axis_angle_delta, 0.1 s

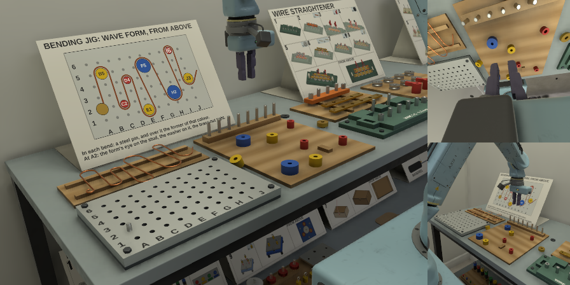R 565 18 164, -1 0 -100, 2 -100 0, 15. Camera -156 589 368, 78 -51 -37, -57 -82 -6

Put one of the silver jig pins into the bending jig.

position: 2.7 4.0 -2.6; rotation: -0.07 -0.06 1.00 0.5
